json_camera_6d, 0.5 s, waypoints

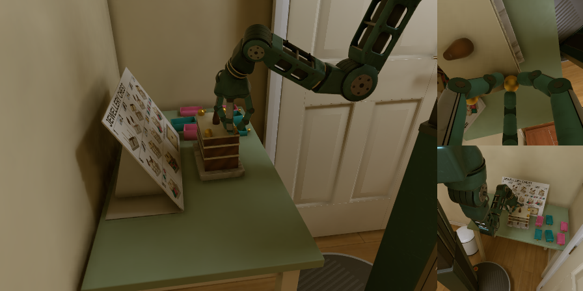R 39 -53 859, 2 87 49, 75 31 -59, 23, tips 0 -19 152, 18 10 152, -17 10 152. Base. Camera 1331, -1 -87 -49
{"arm": {"position": [0.039, -0.053, 0.859], "rotation": [0.666, -0.373, 0.646, 0.746, 0.311, -0.589], "gripper": 0.023, "thumb": [0.000, -0.019, 0.152], "index": [0.018, 0.010, 0.152], "middle": [-0.017, 0.010, 0.152]}, "base": [0.000, 0.000, 0.000]}

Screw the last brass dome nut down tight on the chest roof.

{"arm": {"position": [0.041, -0.050, 0.860], "rotation": [0.237, -0.478, 0.846, 0.971, 0.107, -0.212], "gripper": 0.004, "thumb": [0.000, -0.014, 0.152], "index": [0.012, 0.007, 0.152], "middle": [-0.018, 0.010, 0.152]}, "base": [0.000, 0.000, 0.000]}
